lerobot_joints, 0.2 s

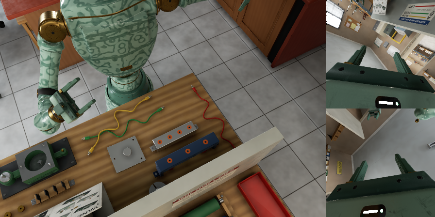R joints 26 26 2 111 -55 74 -50, 419 -184 394, -1 82 57, -86 -30 42, 79. L joints 28 82 38 107 -72 88 -21, 357 358 560, 59 -79 -19, 71 62 -33, 79. Torso joints 347. Base. Camera 961 -78 1185, -44 14 -89, 34 94 -2
{"right_j1.pos": 26.2, "right_j2.pos": 26.1, "right_j3.pos": 1.9, "right_j4.pos": 110.8, "right_j5.pos": -55.2, "right_j6.pos": 74.0, "right_j7.pos": -50.0, "right_grip.pos": 72, "left_j1.pos": 27.6, "left_j2.pos": 81.8, "left_j3.pos": 38.1, "left_j4.pos": 107.2, "left_j5.pos": -71.5, "left_j6.pos": 87.7, "left_j7.pos": -21.1, "left_grip.pos": 72, "t1.pos": 347.4, "forward.pos": 0.0, "left.pos": 0.0, "turn_left.pos": 0.0}

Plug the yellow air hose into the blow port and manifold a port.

{"right_j1.pos": 21.9, "right_j2.pos": 24.2, "right_j3.pos": 3.3, "right_j4.pos": 116.2, "right_j5.pos": -54.1, "right_j6.pos": 62.7, "right_j7.pos": -40.8, "right_grip.pos": 68, "left_j1.pos": 28.8, "left_j2.pos": 82.5, "left_j3.pos": 31.0, "left_j4.pos": 106.7, "left_j5.pos": -59.4, "left_j6.pos": 76.6, "left_j7.pos": -20.0, "left_grip.pos": 68, "t1.pos": 347.4, "forward.pos": 0.1, "left.pos": 0.1, "turn_left.pos": 0.0}
